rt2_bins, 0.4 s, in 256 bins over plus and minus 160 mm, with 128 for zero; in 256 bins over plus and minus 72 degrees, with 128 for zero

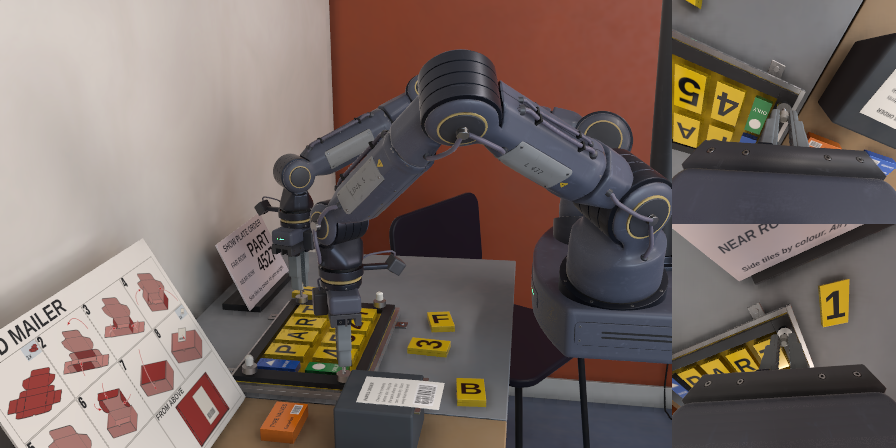R 630 -56 867, 0 0 -100, -30 -95 0, 13. L 469 254 867, 0 0 -100, -33 94 0, 13. Base. Camera 202 1341 1413, 23 -93 -28, -97 -23 -4

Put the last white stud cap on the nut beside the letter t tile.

0 128 128 122 128 128 128 255 128 128 122 128 128 128 255 128 128 128
